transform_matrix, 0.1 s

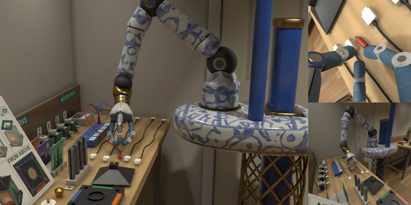R 405 171 52, -13 70 -70, 12 -69 -71, 15, tips 0 -16 147, 13 8 146, -13 8 146. Base. Camera 66 1374 510, 17 -95 -25, -98 -18 0
matrix: 0.984 0.116 -0.135 0.405 0.178 -0.691 0.700 0.171 -0.012 -0.713 -0.701 0.052; gripper: 0.015; thumb: 0.000 -0.016 0.147; index: 0.013 0.008 0.146; middle: -0.013 0.008 0.146
base: 0.000 0.000 0.000

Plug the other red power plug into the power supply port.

matrix: 0.980 0.137 -0.143 0.403 0.198 -0.687 0.699 0.179 -0.003 -0.714 -0.700 0.043; index: 0.014 0.008 0.147; middle: -0.014 0.008 0.147
